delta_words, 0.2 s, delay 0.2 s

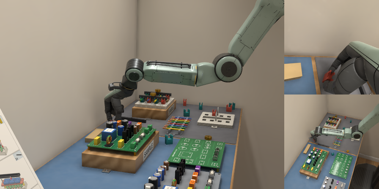R -108 439 1506, 0 100 0, -56 0 83, 12, tips 20 34 148, 21 78 150, 8 52 90, -14 48 79. Base. Camera 1320, 0 21 98, 100 -2 0

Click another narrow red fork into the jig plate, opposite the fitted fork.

R right 0 close 12t501516496i502484496m500500496r500501496
